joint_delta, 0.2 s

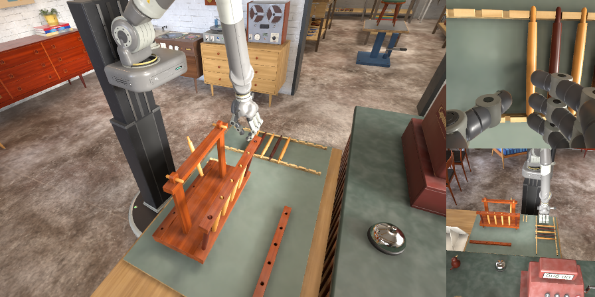R joints -13 46 8 126 -24 5 36, 447 169 888, 5 10 -99, 100 8 5, 20, tips 0 -23 176, 30 20 178, 0 20 178, -30 20 178. Torso joints 921. Base. Camera 856 -586 1500, -45 63 -64, 83 55 -5

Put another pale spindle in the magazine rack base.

R429522474440494577499501t500500500i500500500m500501500r500500500 B500500500
